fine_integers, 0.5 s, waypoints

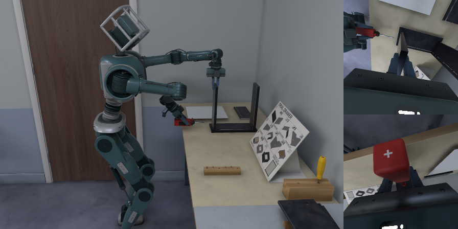R 411 108 57, 67 0 -74, 2 100 1, 42. L 587 112 286, 0 -2 -100, 100 -1 0, 15. Base. Camera 258 -1728 829, 3 93 -36, 100 -3 -1
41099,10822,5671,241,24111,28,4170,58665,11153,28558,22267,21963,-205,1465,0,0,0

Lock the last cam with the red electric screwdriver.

41137,10846,5795,166,24098,56,3196,58613,11162,28568,22234,22118,-225,4965,1,32,2
